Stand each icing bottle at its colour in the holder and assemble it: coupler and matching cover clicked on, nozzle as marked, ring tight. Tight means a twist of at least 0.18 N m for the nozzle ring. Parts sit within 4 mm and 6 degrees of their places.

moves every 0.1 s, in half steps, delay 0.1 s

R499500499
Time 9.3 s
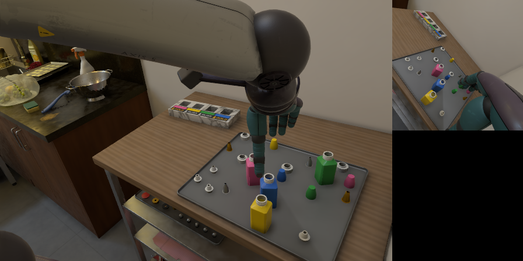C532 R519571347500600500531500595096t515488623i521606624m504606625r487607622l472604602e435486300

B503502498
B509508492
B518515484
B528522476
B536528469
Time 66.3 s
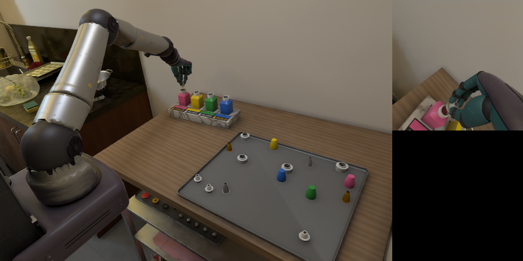C532 R469616547505600506541493591004t515537624i524555626m506556625r490543556l478542551e428531442

R497518494
R499518496
R501516496
R501514496
R501512496
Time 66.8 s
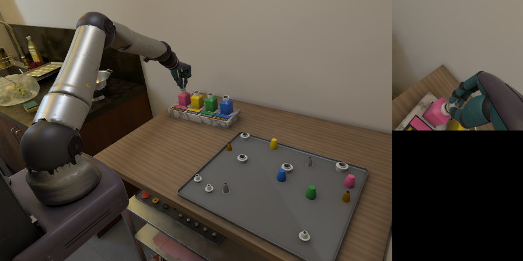C532 R469620547508600505541492591004t515537624i524555626m506556625r490543556l478542551e426532443

hold
R500502497
hold
hold
R500498497t502513496i498492497m500494497
R500502497t503519492i497489495m500491495
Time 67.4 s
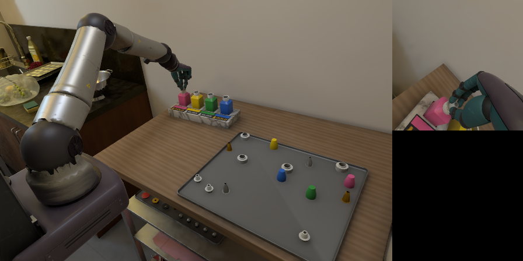C532 R469621547508600505541492591004t515537624i524555626m506556625r490543556l478542551e426533444

R500508497t503520492i497488495m500490495
R500512497
R501516496m499489495
R501520496
R501526496
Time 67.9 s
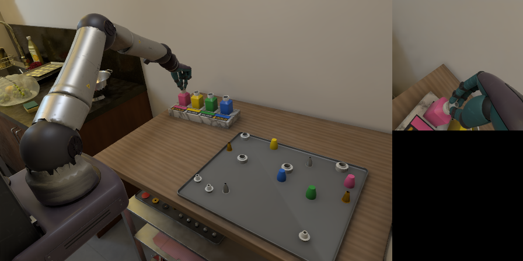C532 R469622547509599506541491591003t515537624i524554625m506556625r490543556l478542551e426534444

R501530496
R500534494
R500500497500500500500
R500498494497500500500
hold
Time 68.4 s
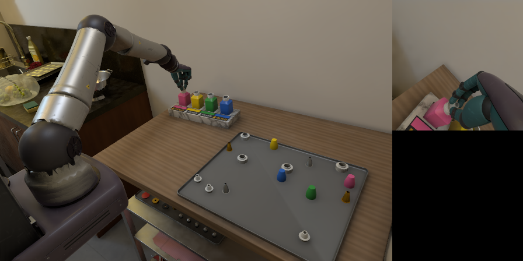C532 R469622547509599507541490591003t514537624i524554625m505556625r490543556l478542551e426534444

R501500496
hold
hold
R501500493t502516494i498492497m500492496
R501498493t501506498i499497499m500497499
Rt500499500i500501500m500501500
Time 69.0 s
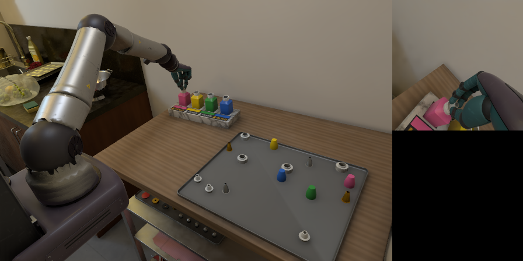C532 R469622547509599506541491591003t514537624i524554625m505556625r490543556l478542551e426533444

R501492493t500497500i500503500m500503500
R500468486t500495500i500504500m500505500
R502446472t501488500i501512500m500512500r500498503l500499501
R506448433501498501500t501491500i501514499r500498506l501498505
R511472394500496503500i499509500m501506500r500499505l500499504
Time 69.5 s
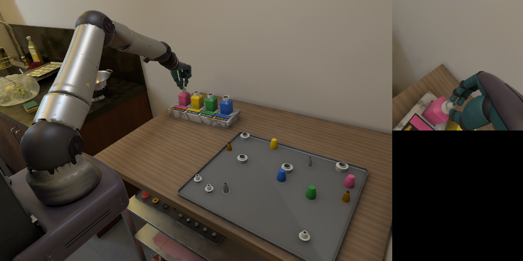C532 R469617545509599506541491591021t515528624i525563625m505565625r490541557l478541551e426527440

R515500367500490503500i499503500r500500503l500499503
R515518356500486503500i499499501r500500502l501498503
R515528353499482501500r500500502l501498503
R514532351499480501500i500499500r500500502
R514532351500478503500r500500502l500500502
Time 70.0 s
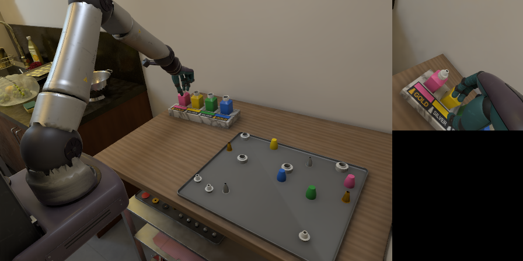C532 R473618518507600506534492594028t515525624i524569626m506568625r490541563l479538557e438511424

R514530351500480503500r500500502
R512530353500484503500r500500502
R512530353500488503500l500501501
R512530353500494503500
R515530353500502503500
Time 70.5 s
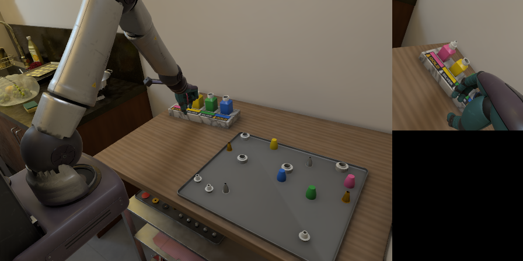C532 R475625489505600507523492597028t515525624i524568625m506568625r490541565l479539559e458506403

R514532354500508503500
R514534354500514503500
R514534354500518503500
R514534351500520503500
R514532351500520503500
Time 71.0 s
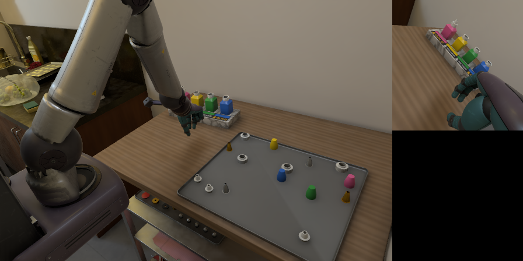C532 R478632460504600507531492595028t515525624i524568625m506568625r490541566l478539560e466505386

R514532351500520503500
R514534354500516503500
R514532357500514503500
R512530370
R508524388
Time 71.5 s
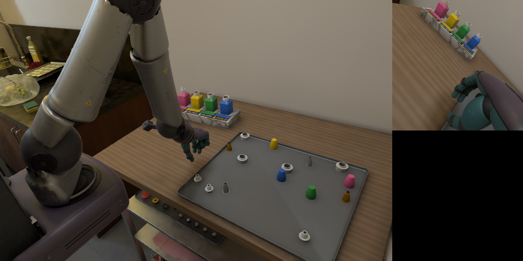C532 R482639430504600507542492591028t515525624i524568625m506568625r490541566l478539560e472507368

R505516426
R499508460
hold
hold
hold
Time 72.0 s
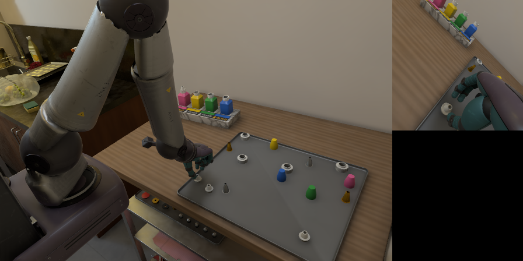C532 R482641419503600507543493590028t515525624i524568625m506568625r490541566l478539560e474509360

hold
hold
hold
R499500501
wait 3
R499510501t500503501i500495500m500495500
R499520504501500499500
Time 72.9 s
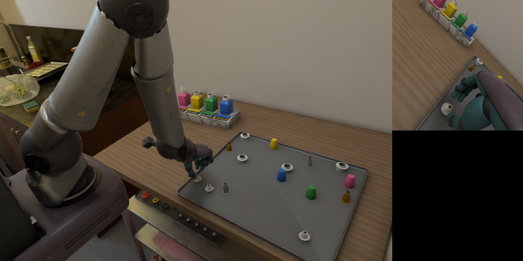C532 R482642419503600507543493590028t515525624i524568625m506568625r490541566l478539560e474509360

R499526504t500504500i500495500m500494500
R499526501t500505500i500495500m500494500
R497520500t500505500i500495500m500494500
R499514499t500504500i500495500m500494500
Rt500505500i500495500m500494500
